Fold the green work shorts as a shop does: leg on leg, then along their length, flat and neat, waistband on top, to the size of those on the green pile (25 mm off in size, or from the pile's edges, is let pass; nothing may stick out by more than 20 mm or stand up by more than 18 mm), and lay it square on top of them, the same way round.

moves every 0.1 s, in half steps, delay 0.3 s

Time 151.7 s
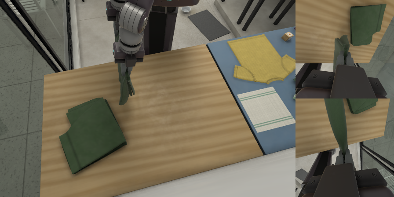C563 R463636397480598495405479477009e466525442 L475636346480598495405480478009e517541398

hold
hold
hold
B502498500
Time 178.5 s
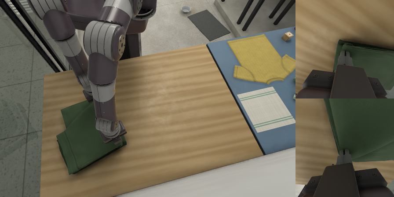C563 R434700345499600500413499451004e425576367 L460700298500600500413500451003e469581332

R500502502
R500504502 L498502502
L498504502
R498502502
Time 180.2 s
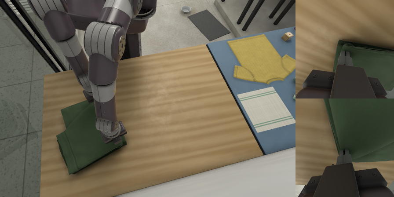C563 R434700345499600500413499451004e425577367 L460700298500600500413500451003e469581331

L504500504
hold
hold
hold
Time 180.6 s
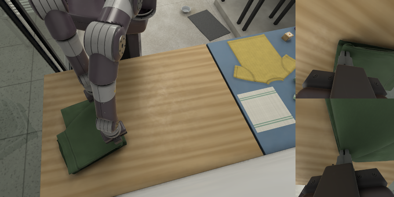C563 R435700345499600500413499451004e426577367 L460700299500600500413500451003e469581331

R500498502 L500496504
R500492502500500498504 L498492504500500500505
R500486502 L498488504
R498482500500500500504 L498482504500500500504
R498482500 L498482504498500500500
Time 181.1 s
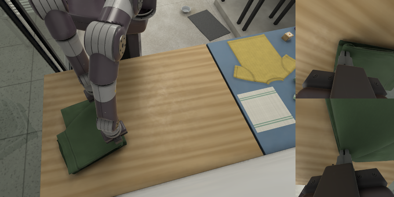C563 R435700345500600500413500451006e426576367 L461700299500600500413500451007e469580332

R500484500498500502512 L496484504498500502511
R500488502494500508500 L496486502496500508500
R500490504493500514511 L500490502493500514511
R502492504491500516500 L500492502491500516500
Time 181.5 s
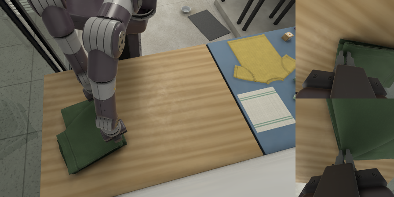C563 R435697345500600500413499451022e425573368 L460697299499600499413499451022e469577332

R502494502491502516505 L502494502491502516505
R500498502491502514500 L502498502491502514500
R500504502491500514500 L500502502491500514503
R500512504493500514500 L502508502493500512500
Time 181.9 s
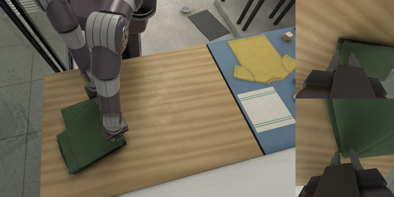C563 R435695345488599493413486452038e429573372 L460695299487599493413486452038e473574332

R500514504493500512504 L502514502493500512500
R500514502494500508500 L500514502495500510500
R500510500496500504500 L498508502496500506500
R498504502498500502500 L498504502
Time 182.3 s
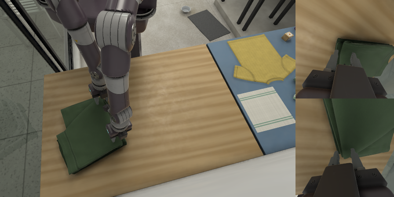C563 R435697345478597488415475453043e433577376 L461696299479597488415476453041e478577335

hold
hold
hold
R498504502498500504497 L498502500496500504500
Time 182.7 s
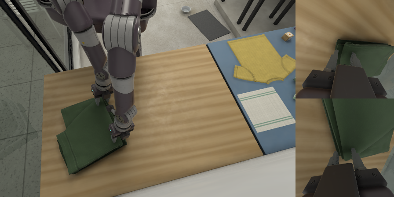C563 R436698345475596486416471454042e434579377 L461699299475596486416471454041e479579336

R496510502494498508491 L496506500494500508492
R494508502495498510500 L494504500495500510500
R494500500495500512494 L492500498495500510494
R494498498493500514500 L492498498493500512500
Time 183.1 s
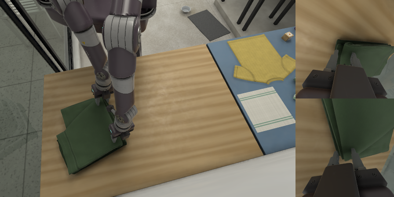C563 R436699345473595485417469454033e435581378 L461699299473595485417469454039e480581337

R494498498491500514494 L494498500491500514493
R494498498489500517500 L496498498489500517500
R492498500489500519494 L494496498489500519495e521518511
R494498500489500519500 L494496498489500519500
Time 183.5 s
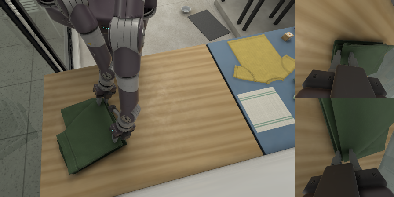C563 R434700345464591480421459455021e437585380 L459700299464591480420459456020e483584341

R494498500491500516492 L494498498491500516492
R496498500495500510500 L494498500493500512500
R494500500496500506500 L494500500
hold
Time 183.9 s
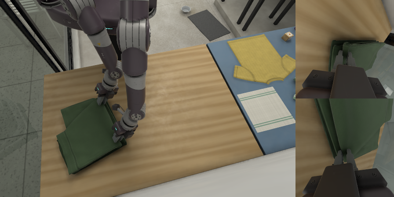C563 R433700344452583473427445459006e441590383 L458700298452584473427445459009e487588343

hold
hold
hold
hold
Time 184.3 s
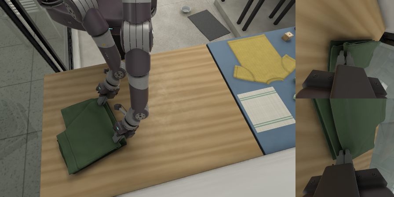C563 R433700344449581471430441460006e441591383 L458700298449581471429441461008e488590344

hold
R498498502500500500497 L498498502500500500497
hold
hold
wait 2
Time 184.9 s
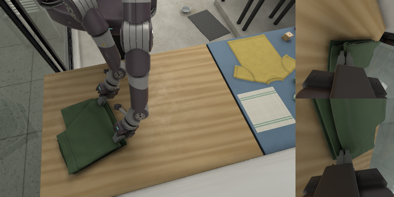C563 R433700344449581471430441460005e441591383 L458699298449581471429441461007e488589344

R496500502500500500507
R498500502
R500498502 L500500502
R502496504 L502498504
R504496506 L504498506
R504498506 L506498506
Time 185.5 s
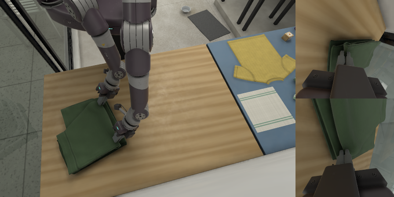C563 R433700344449581471430441460005e441591383 L458699298449581471429441461007e488589344

R506498506 L508496506
R508498508 L508496508
R508498508 L508498508
R506498508 L508500508
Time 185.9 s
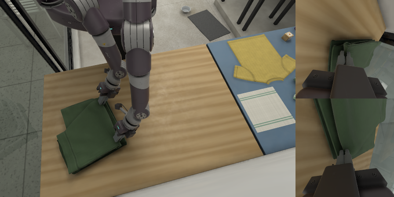C563 R434699344448581471430441460005e442591384 L459699298449581471429441461007e489589344

R506498506 L508500508
R506498506 L506498506
R504498506 L504498504
R502498504 L504498504
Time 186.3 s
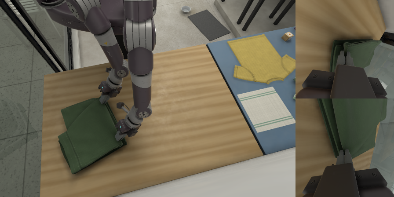C563 R436699346448581471430441460005e443591385 L461699300449581471429441461007e490589345

hold
hold
R500498504500502498500
R500498504500502496500
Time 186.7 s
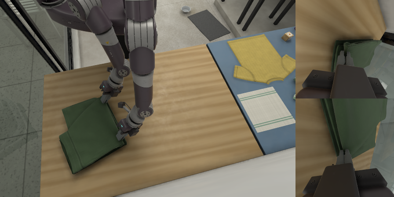C563 R437699346448581471430441460005e444591385 L462699300449581471429441461007e491588345

R502498504502500496500
R504498506502500496500
R504498506502500496500
R502498506504500496500
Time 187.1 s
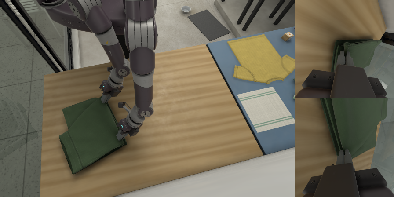C563 R437699346450582472428443460005e444590385 L462699300449581471429441461007e491588345

R502498504
R502498504502500498500
R500500504500500498500
hold
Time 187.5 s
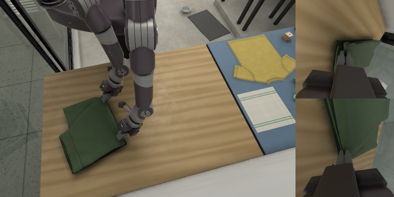C563 R438699347452583473427445459005e443589385 L462699300449581471429441461007e491588345

hold
hold
R496496500500500500510 L496498502500500500506
R494494500500500500513 L494496500500500500511
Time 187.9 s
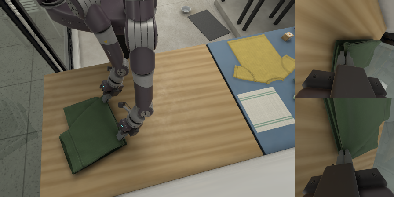C563 R438699347453584473427446459005e443589385 L462699300449581471429441461007e491588345

R494492500 L494494500
R494492500 L496492500
R498494502502500498500 L500494502500500498500
R504496504502500496500 L504496504502500494500
R510496507504500494500 L506496508505500490500
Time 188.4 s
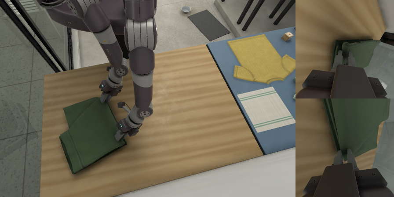C563 R438698346453584473427446459018e443588384 L461698300449581471429441461018e490588345

R512494509506500492500 L508494510507500488500
R510492507505500488500 L508492508509500484500
R506490508507500486500 L508490508511498481500
R502486506509500484500 L504486506511498479500
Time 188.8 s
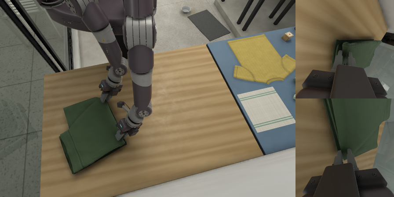C563 R440697347457587476424450458018e442585384 L463698301454585474426447459018e489585344

R502484504511500481500 L500484506511500479500
R500482502511500479500 L500482504511500479500
R498482502511500479495 L498484504513500479496
R494486498511500481500 L496486502511500481500
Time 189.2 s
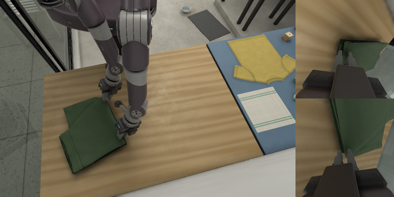C563 R441695348466592481420461455018e439579382 L464696301466592480420461455018e485577340

R492492496511500481496 L494490500511500481493
R488492493511500481500 L488492499511500481500
R483492489511500483500 L484492499509500484500
R484496491509500484500 L486492497509500484500
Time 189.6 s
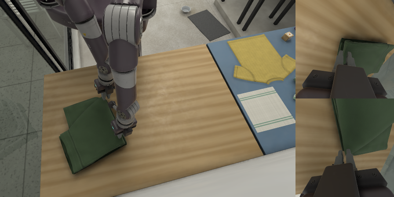C563 R441692348481597489415478452008e433572378 L464693302480597489415477452009e478571334

R486498493509500484500 L488494497507500484500
R490502495505500488500 L492500498505500486500
R494506498504500492503 L496506498503498490503
R496506500504500494503e495504486 L498506498502498494503
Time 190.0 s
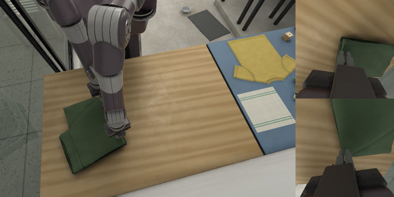C563 R437691345495600498413495451008e427569371 L461692301494600497413494451009e471571332

R498506502502500496496e497504488 L498504500502500498495
hold
hold
L500498502
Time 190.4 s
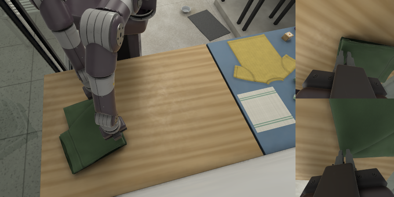C563 R436693345500600500413500452004e426570368 L461693300500600499413499451004e469573332

hold
hold
hold
R492492494
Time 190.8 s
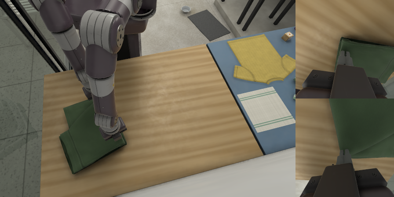C563 R436693345500600500413500452004e426570368 L461693300500600500413500451004e469574332

R483486487
R475480477500498500500
R468478466
R460480456500504502500
R451484448500510502500
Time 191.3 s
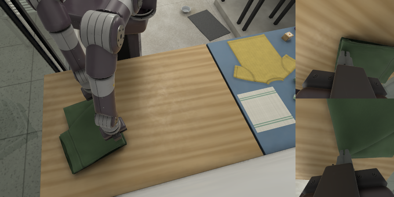C563 R434691343500600500413500451004e423568367 L461694300500600500413499451004e469574332

R449488444500510500500
R447490445498510500500
R447490441498510500500 L498498502
R449492440500510502500
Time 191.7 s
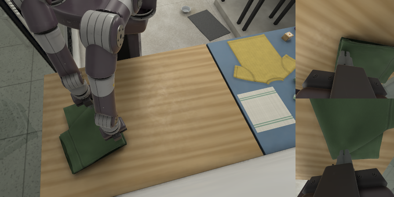C563 R424688332500600501411500455004e415568362 L461694300500600500413499451004e469574332

R451496442500512502500
R451498440498512500500
R453498440498512500500
R457498440498512500500
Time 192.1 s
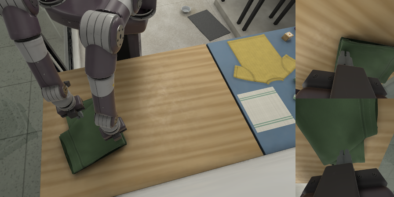C563 R413686318500600501407500462004e407572357 L460693300500600500413499451004e469574332

R461498446498510500500
R468498454498508502500
R476498465498506502500
R485498477500504500500
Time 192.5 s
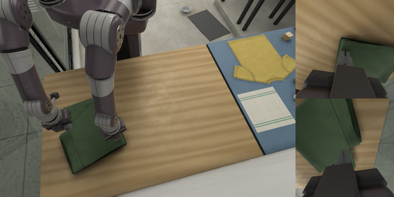C563 R402686303500600501404501472004e400579353 L460694300500600500413499451004e469573332

R494498490
hold
R500496502498500500500
hold
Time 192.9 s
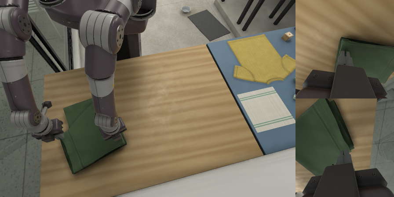C563 R398686297500600501403500475004e398585351 L460694300500600500413500451004e469573332

R500498502
L498498502 B501500502
L496498504500502498500 B502499504
L492498506500504500500 B503497507
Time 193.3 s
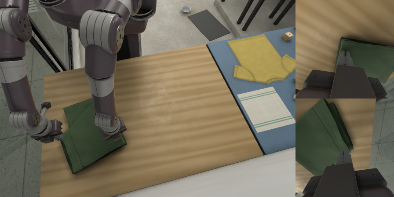C563 R398686297500600500403500475004e398584351 L460693300500600500413500451004e469573332

L488498509500504500500 B504496510
L486498509500504500500 B506495512
L485498511500506500500 B507495514
L483498511500508500500 B508494517
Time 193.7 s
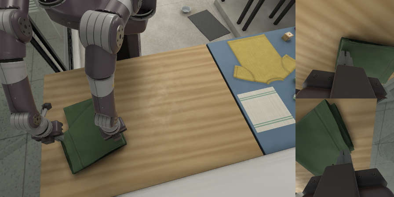C563 R399686296500600500404500473004e398584349 L461693300500600500413500451004e468573332

L483498513500508500500 B509493519
L481498515500508500500 B510493520
L479498513500508500500 B510492521
L479498513500508500500 B510492522
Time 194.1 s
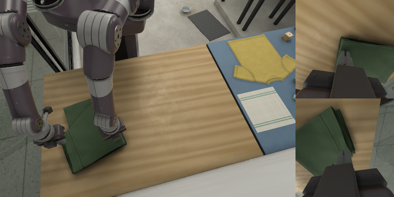C563 R403686290500600500405500468004e399584344 L460693300500600500413500451004e467573331

L479498515500510500500 B510492522
L481498517500510500500 B511492522
L481498515500508500500 B511492522
L479498511500508500500 B510493521
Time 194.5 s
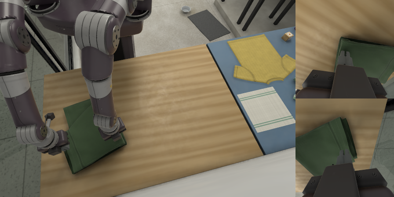C563 R409686284500600500408500462004e401584337 L460693300500600500413500451004e466572330

L481498511500508500500 B509493520
L483498513500508500500 B509493518
L485498513500506500500 B508494516
L487500511500506500500 B506495514
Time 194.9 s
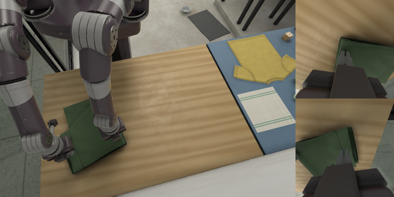C563 R414686278500600500410500456004e403584331 L460693300500600500413500451004e465571328

L491500510 B505496512
L492498508500504502500 B505496510
L494498506 B503497507
L496498504500502500500 B502499504
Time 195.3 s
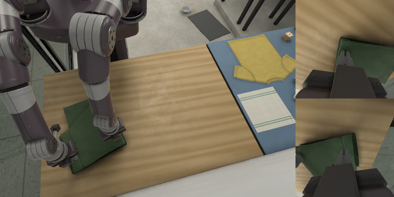C563 R418686274500600500412500452004e405584327 L460694300500600500413500451004e464571327

hold
hold
hold
hold
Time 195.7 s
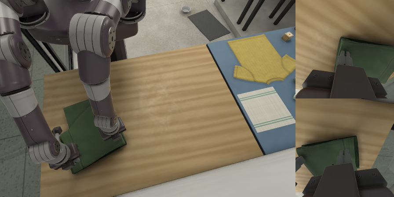C563 R420686273500600500413500451004e406584325 L460693300500600500412500452004e465571327

hold
R498504500
R498510496
R498518494
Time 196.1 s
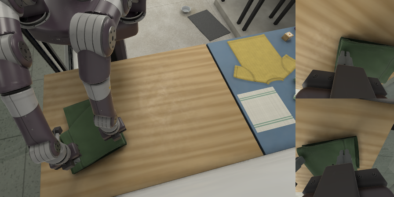C563 R420686273500600500413500451004e406584325 L460693300500600500412500452004e465571327

R498524492
R498526492
R496526494498502500500
R496528494
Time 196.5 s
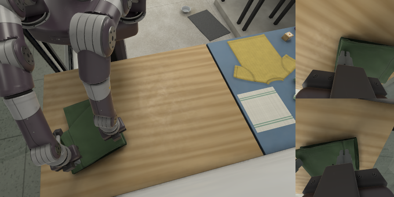C563 R419691271500600501413500451004e405590324 L460693300500600500412500452004e465571327

R498526496
R498522500
R498514500
R498506500
